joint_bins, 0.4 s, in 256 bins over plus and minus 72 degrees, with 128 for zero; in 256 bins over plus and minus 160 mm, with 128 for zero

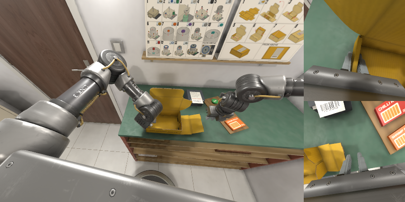R joints 106 37 -125 117 -58 -11 -21, 516 -267 99, 20 3 -98, 11 -99 0, 20. L joints 92 1 -128 118 -75 -43 38, 489 108 29, 54 6 -84, 11 -99 0, 17. Torso joints 793. Base. Camera 140 14 627, 64 12 -76, 19 -98 0

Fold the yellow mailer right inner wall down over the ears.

120 125 134 127 124 123 131 105 128 128 128 129 127 128 130 39 128 128 128 128
